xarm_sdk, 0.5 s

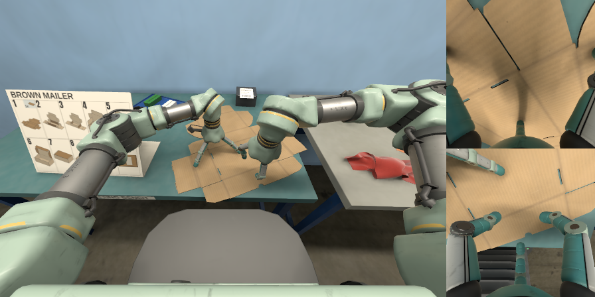R 416 -116 82, 25 0 -97, -48 -87 -13, 73, tips 0 -45 147, 38 22 147, -38 22 147. L 545 40 -5, 0 0 -100, 93 37 0, 142, tips 0 109 127, 97 -56 127, -96 -56 128. Base. Head 0 47. Camera 103 -1 491, 68 0 -73, 0 -100 0
right.set_servo_cartesian([416.3, -115.7, 81.9, -172.6, -12.3, -30.6])
right.set_gripper_position(437)
right.move_thumb(0.0, -45.0, 146.8)
right.move_index(38.5, 22.0, 146.8)
right.move_middle(-38.5, 22.0, 146.8)
left.set_servo_cartesian([545.2, 40.1, -5.2, -179.9, 0.1, 111.6])
left.set_gripper_position(850)
left.move_thumb(0.0, 108.8, 127.0)
left.move_index(96.8, -56.1, 127.3)
left.move_middle(-96.2, -56.3, 127.6)
base.move(0.0, 0.0, 0.0)
head.move(0.1, 47.1)

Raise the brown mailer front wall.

right.set_servo_cartesian([417.8, -116.5, 81.1, -172.7, -12.2, -30.7])
right.set_gripper_position(439)
right.move_thumb(0.0, -45.3, 146.8)
right.move_index(38.8, 22.1, 146.9)
right.move_middle(-38.8, 22.1, 146.9)
left.set_servo_cartesian([536.5, 58.1, -21.2, -179.7, 0.1, 106.4])
left.move_thumb(0.0, 108.9, 126.9)
left.move_index(93.9, -53.9, 129.3)
left.move_middle(-95.2, -54.3, 128.6)
